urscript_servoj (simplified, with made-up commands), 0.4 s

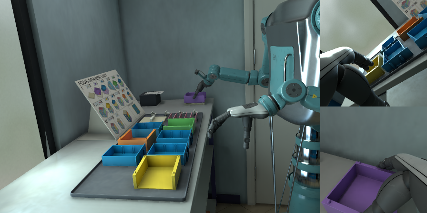R joints -6 30 25 105 -6 -72 104, 399 -609 849, 57 -12 -81, -23 -97 -1, 96, tips 16 -15 122, 22 112 121, 4 112 123. L joints -22 20 -5 141 -7 -51 24, 388 243 883, 42 0 -91, -91 0 -42, 96, tips 15 12 123, 21 -106 124, 4 -106 125. Torso joints 316. Base. Camera 550 993 1184, 5 -97 -23, -100 -2 -9
right: servoj([-0.0977, 0.5212, 0.4325, 1.8299, -0.0963, -1.2532, 1.8205])
right: rq_move(0)
right: set_thumb([0.016, -0.015, 0.122])
right: set_index([0.022, 0.112, 0.121])
right: set_middle([0.004, 0.112, 0.123])
left: servoj([-0.3789, 0.3478, -0.0861, 2.4600, -0.1179, -0.8865, 0.4198])
left: rq_move(0)
left: set_thumb([0.015, 0.012, 0.123])
left: set_index([0.021, -0.106, 0.124])
left: set_middle([0.004, -0.106, 0.125])
set_torso([0.316])
set_base([0.000, 0.000, 0.0000])

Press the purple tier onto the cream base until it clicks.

right: servoj([-0.1042, 0.5283, 0.4165, 1.8171, -0.0998, -1.2401, 1.8444])
right: set_thumb([0.015, 0.021, 0.125])
right: set_index([0.020, 0.074, 0.127])
right: set_middle([0.005, 0.091, 0.125])
left: servoj([-0.3778, 0.3476, -0.0867, 2.4607, -0.1180, -0.8883, 0.4196])
